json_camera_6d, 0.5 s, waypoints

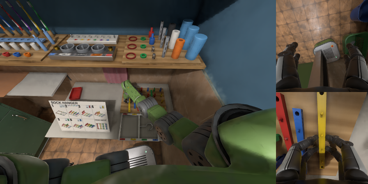R -91 91 954, 0 58 82, -100 7 -5, 16, tips 18 -15 147, 18 16 147, -18 16 147, -18 -17 147. L -441 544 571, 0 58 82, 23 -79 56, 126, tips 18 74 147, 18 -74 147, -18 -74 147, -18 74 147. Base. Head -12 54. Camera 1653, 0 -58 -81
{"right": {"position": [-0.091, 0.091, 0.954], "rotation": [0.082, 0.815, -0.573, -0.997, 0.066, -0.049], "gripper": 0.016, "thumb": [0.018, -0.015, 0.147], "index": [0.018, 0.016, 0.147], "middle": [-0.018, 0.016, 0.147], "ring": [-0.018, -0.017, 0.147]}, "left": {"position": [-0.441, 0.544, 0.571], "rotation": [-0.973, -0.189, 0.134, 0.232, -0.793, 0.564], "gripper": 0.126, "thumb": [0.018, 0.074, 0.147], "index": [0.018, -0.074, 0.147], "middle": [-0.018, -0.074, 0.147], "ring": [-0.018, 0.074, 0.147]}, "base": [0.000, 0.000, 0.000], "head": [-0.202, 0.949]}

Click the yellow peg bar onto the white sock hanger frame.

{"right": {"position": [-0.091, 0.082, 0.940], "rotation": [0.083, 0.813, -0.576, -0.997, 0.065, -0.051], "gripper": 0.000, "thumb": [0.018, 0.012, 0.131], "index": [0.018, -0.022, 0.124], "middle": [-0.018, -0.022, 0.124], "ring": [-0.018, 0.023, 0.123]}, "left": {"position": [-0.441, 0.543, 0.572], "rotation": [-0.973, -0.190, 0.133, 0.232, -0.793, 0.564], "gripper": 0.126, "thumb": [0.018, 0.074, 0.147], "index": [0.018, -0.074, 0.147], "middle": [-0.018, -0.074, 0.147], "ring": [-0.018, 0.074, 0.147]}, "base": [0.000, 0.000, 0.000], "head": [-0.201, 0.949]}
